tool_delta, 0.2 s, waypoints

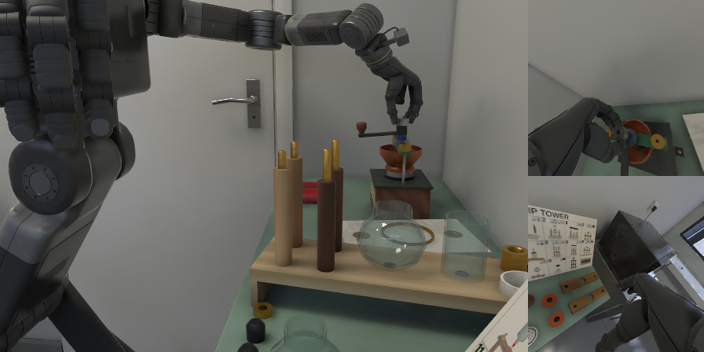R -111 28 279, 0 100 0, 36 0 -93, 96, tips 15 -12 123, 21 106 124, 4 106 125, -13 107 122, -28 104 102. L 304 148 1005, 1 100 -1, -91 0 -42, 20, tips 14 -29 124, 23 -64 125, 6 -62 125, -10 -42 56, -22 -41 51. Base. Camera 377, -1 26 96, 100 3 0

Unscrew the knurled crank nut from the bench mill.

R500501500500500500500 L501500499501499435484t502483495i499507498m500508497r500498499l500499499 B500500500
